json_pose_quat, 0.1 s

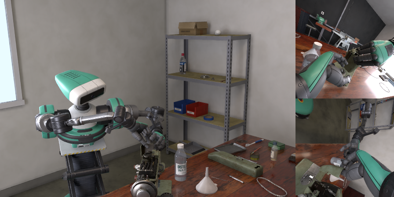R 604 235 213, 45 45 -77, -82 54 -17, 0, tips 15 36 124, 23 49 123, 4 48 122, -10 41 57, -22 41 52. L 555 268 178, 52 -80 -32, -86 -49 -16, 36, tips 15 -21 124, 24 -72 126, 6 -72 125, -10 -40 67, -21 -39 59. Camera 1961 -247 794, -91 33 -23, 34 94 -2
{"right": {"position": [0.604, 0.235, 0.213], "rotation": [0.328, -0.471, 0.814, 0.087], "gripper": 0.000, "thumb": [0.015, 0.036, 0.124], "index": [0.023, 0.049, 0.123], "middle": [0.004, 0.048, 0.122], "ring": [-0.010, 0.041, 0.057], "little": [-0.022, 0.041, 0.052]}, "left": {"position": [0.555, 0.268, 0.178], "rotation": [0.234, 0.678, -0.446, 0.536], "gripper": 0.036, "thumb": [0.015, -0.021, 0.124], "index": [0.024, -0.072, 0.126], "middle": [0.006, -0.072, 0.125], "ring": [-0.010, -0.040, 0.067], "little": [-0.021, -0.039, 0.059]}}

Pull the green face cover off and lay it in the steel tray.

{"right": {"rotation": [0.327, -0.471, 0.814, 0.090], "thumb": [0.016, 0.057, 0.116], "index": [0.021, 0.040, 0.119], "middle": [0.005, 0.041, 0.119], "little": [-0.021, 0.041, 0.052]}, "left": {"position": [0.556, 0.268, 0.180], "rotation": [0.233, 0.677, -0.448, 0.535], "middle": [0.006, -0.073, 0.125]}}
